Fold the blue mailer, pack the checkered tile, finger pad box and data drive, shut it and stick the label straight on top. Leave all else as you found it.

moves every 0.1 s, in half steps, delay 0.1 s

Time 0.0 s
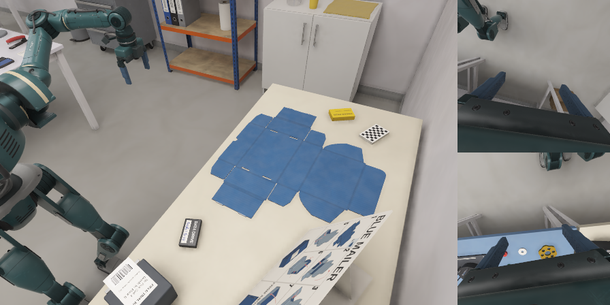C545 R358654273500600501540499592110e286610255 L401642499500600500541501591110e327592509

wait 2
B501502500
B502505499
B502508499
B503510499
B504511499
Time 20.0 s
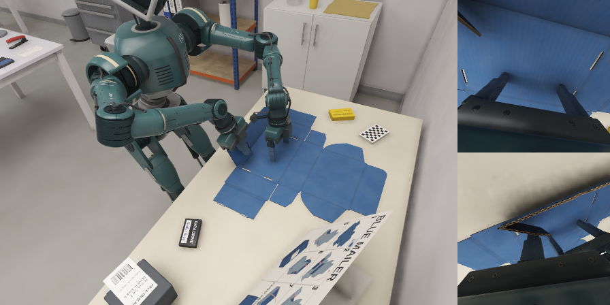C545 R503675423544590503551473581000e422601376 L534690434510599494554500584099e527625513

R478448435499498520500
R489472402500496528500
R498486392500494530500
R514502397498496528500
R541520412497496526500
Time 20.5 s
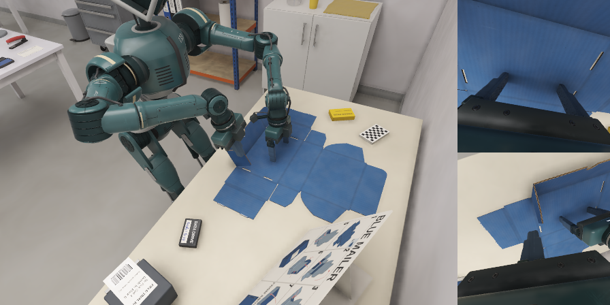C545 R499664402525597503553483583000e417599375 L534690434510599493554500584099e527625513

R562534421497496524500
R570540428495496522500e594522537
R571540434495496518500e599526545
R565536442497496516500
R555532451497496514500
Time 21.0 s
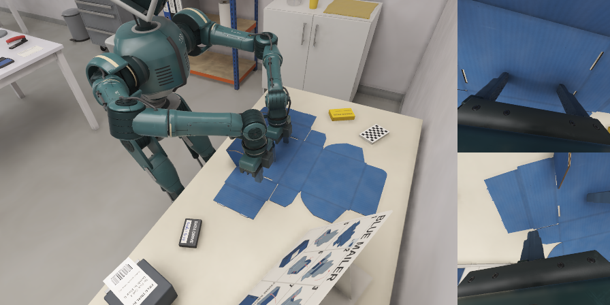C545 R515672383505600502551496586000e441606385 L534690434510599494554500584099e527625512

R536522470496498508500
R517512485
R508506492
hold
hold
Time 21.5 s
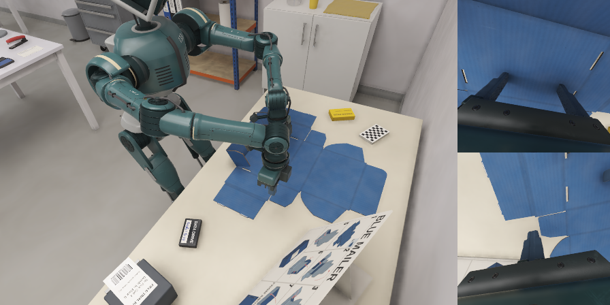C545 R522675377500600501550499586000e449610390 L534690434510599493554500584099e527625512

R502504498500500502500
hold
R504510498
R509534489500498500500
R515558483
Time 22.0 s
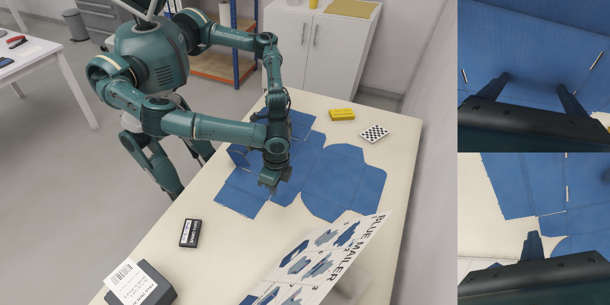C545 R522676377500600500550500586000e450612391 L534690434510599493554500584099e527625512

R513564487498498500500
R510552493498498500500
R508542500
R506536504
R511522511
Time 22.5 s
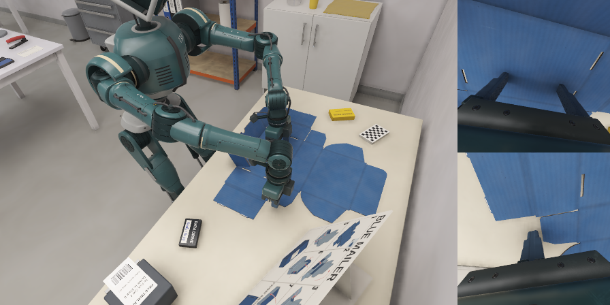C545 R524690375500600500549500587000e454621395 L534690434510599494554500584099e527625512

R513508515498500498500
R510500507491500486500
R508498506485498473500
R508496506486500465500
R508494506490500462500
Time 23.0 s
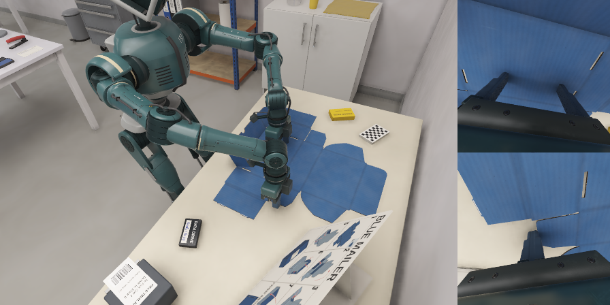C545 R525691377512599491549502587000e445616387 L534690434510599493554500584099e527625513

R508494506490500462500e450472465
R508492506494502464500
R510484507512510471500
R513474509527516479500
R517458517523512487500
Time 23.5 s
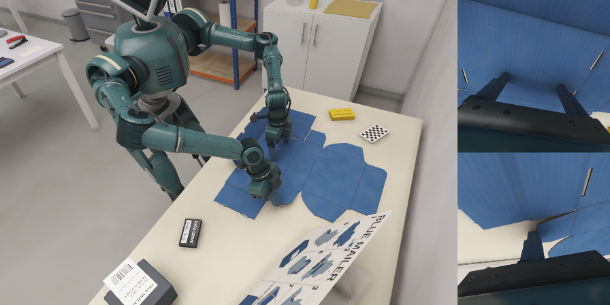C545 R526688377539591488554488584000e433612379 L534690434510599493553500585099e527625513

R524448529516506493500
R528456543508500506500
R531474554507496518500
R537488560507494524500
R539496558509496524500
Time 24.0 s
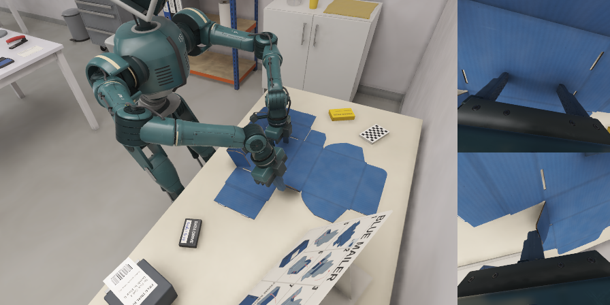C545 R531677387535593497556481580000e441609385 L534690434510599493553500585099e527625512

R539506558513496519500
R535520554515496517500
R531536546517496513500
R526546539514498507500
R519554525508500504500
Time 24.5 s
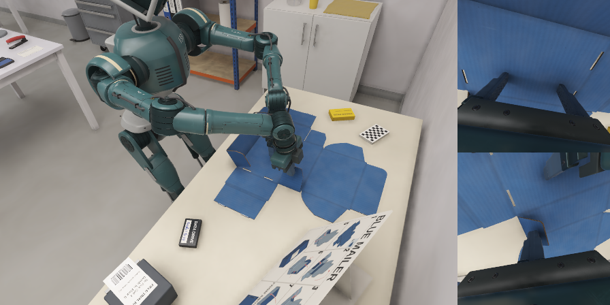C545 R540682401520597510556480580000e456617398 L534690434510599494553500585099e527625512

R511544509504502502512
R495492486504512504500
R482440465506524508526
R478424461509534510500
R480438469509540512524
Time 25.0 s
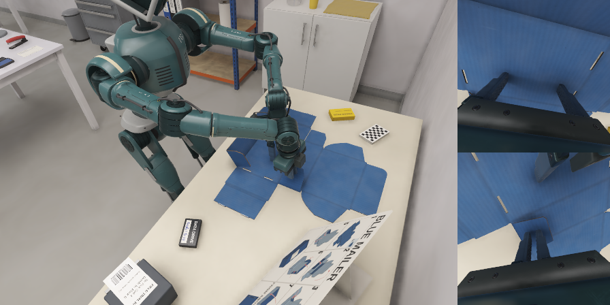C545 R539679399517598513567479571020e455615397 L534690434510599494553500585099e527625512

R489464481509546512500
R495486488507550510520e500480502
R498500496505554510500
R500498498505554510518
R500500498505554512500
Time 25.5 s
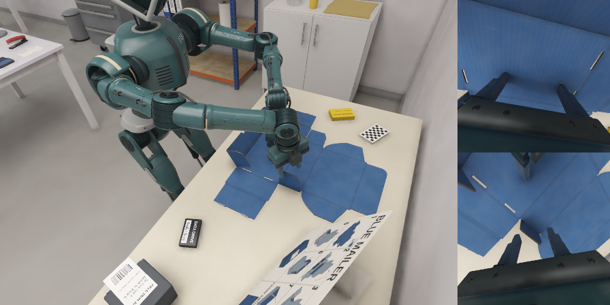C545 R536672396514598513593483533058e455610397 L534690434510599494553500585099e527625512

R500500496505554512518
R500502498505554510500
R498502498505554510519
R498500500505554510500
R500500498505554510519
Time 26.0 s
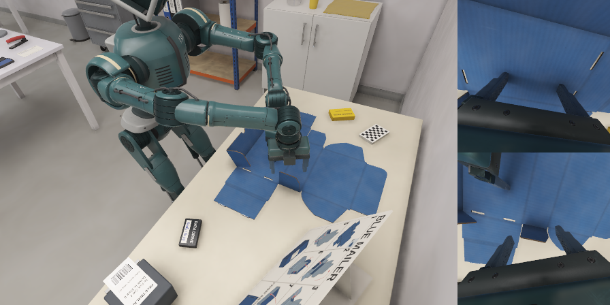C545 R535672396509599511598492483094e456609399 L534690434510599494553500585099e527625512

R500500498505552510500
R500502498505546510500
R500502498502528506500
R502504498500512502500
R502502498500504500500
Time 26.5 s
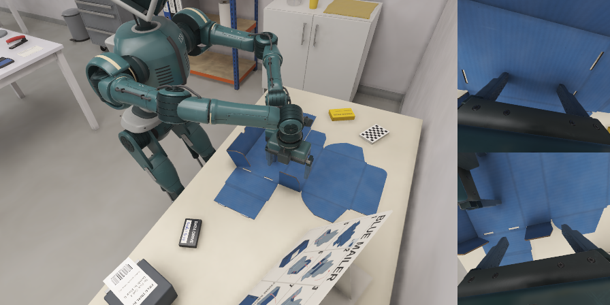C545 R535671396506599511585500448109e458609400 L534690434510599494553500585099e527625512

hold
hold
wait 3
R502506500
hold
R502504498
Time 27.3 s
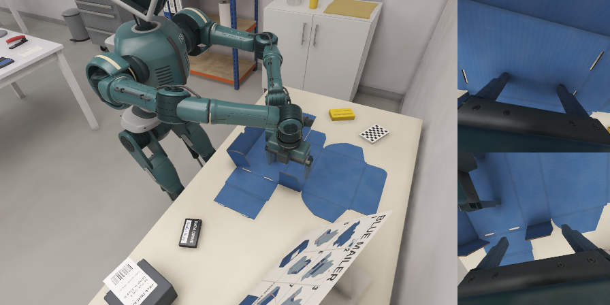C545 R535671396507599511585500447109e457609400 L534690434510599494553500585099e527625512

hold
hold
R504534498
R504564496500498502500
R502568498
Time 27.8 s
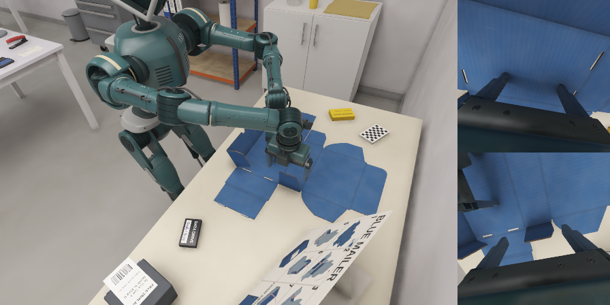C545 R535678395506599511585500447109e458613401 L534690434510599494553500585099e527625512

R500548500
R494526502
R488506505
R486486509
R484472509
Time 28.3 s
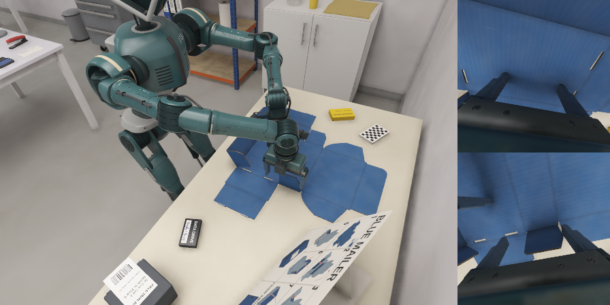C545 R533682397506599510585500448109e456614398 L534690434510599494553500585099e527625512

R481468511502498504500
R477468513504498508500
R471468520507498510500e490468493
R465472522509498514500e486472493
R459482524511498517500
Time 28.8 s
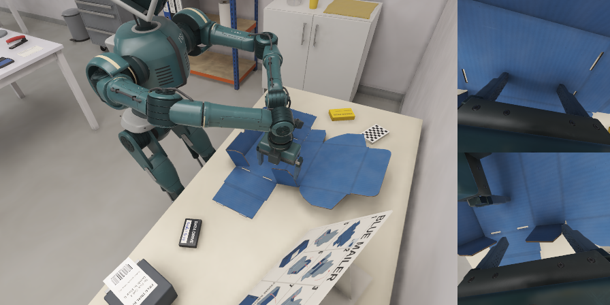C545 R526673400501599513586506449110e452606394 L534690435509599494554500584100e527625513

R455492526511498519500
R453502529511498519500
R452510531511498517500
R453522529509498516500
R457530526
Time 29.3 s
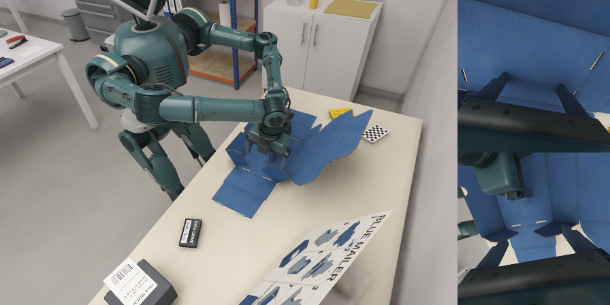C545 R516668407494598518585515450109e446602390 L534690435510599493554500584100e527625512

R461536524505498510500
R469540518504500508496
R482542509500500500500
R494542502496502494488
R504540496498502496500
